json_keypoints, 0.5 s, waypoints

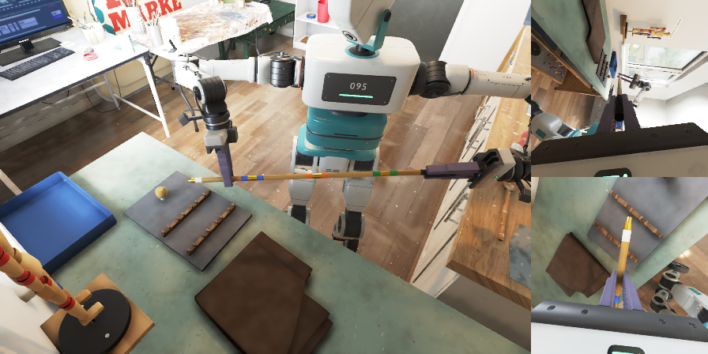R 425 -345 995, 26 13 -96, -96 -6 -27, 14. L 373 196 1056, 10 -99 -11, 26 -8 96, 14. Base. Camera 971 -147 1612, -68 -11 -73, -15 99 -1
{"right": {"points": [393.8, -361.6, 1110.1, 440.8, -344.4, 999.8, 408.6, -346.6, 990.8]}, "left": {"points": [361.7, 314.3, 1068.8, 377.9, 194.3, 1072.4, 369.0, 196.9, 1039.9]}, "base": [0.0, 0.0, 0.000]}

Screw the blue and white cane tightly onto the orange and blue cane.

{"right": {"points": [410.6, -359.8, 1113.7, 438.3, -344.0, 997.2, 410.2, -346.4, 993.6]}, "left": {"points": [361.2, 313.4, 1068.7, 362.9, 193.1, 1063.8, 377.8, 195.5, 1050.7]}}
